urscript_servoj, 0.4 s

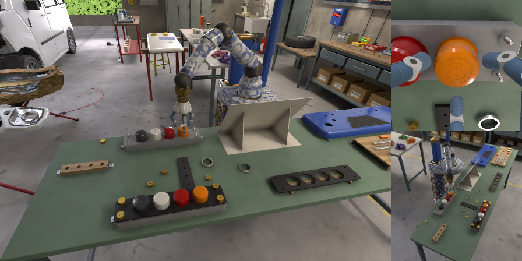R joints 73 43 16 86 -14 52 -113, 305 -472 95, 0 -1 -100, 49 87 -1, 65, tips 0 -41 146, 35 20 146, -35 20 146. Torso joints 584. Base. Camera 1221 -598 700, -81 17 -57, 20 98 1
servoj([1.2711, 0.7556, 0.2735, 1.5040, -0.2467, 0.9064, -1.9736])
rq_move(138)
set_thumb([0.000, -0.041, 0.146])
set_index([0.035, 0.020, 0.146])
set_middle([-0.035, 0.020, 0.146])
set_torso([0.584])
set_base([0.000, 0.000, 0.0000])

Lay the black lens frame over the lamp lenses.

servoj([1.1321, 0.7546, 0.2842, 1.3946, -0.2372, 1.0184, -1.8543])
rq_move(82)
set_thumb([0.000, -0.058, 0.146])
set_index([0.050, 0.029, 0.146])
set_middle([-0.050, 0.029, 0.146])
set_base([0.000, 0.000, -0.0001])
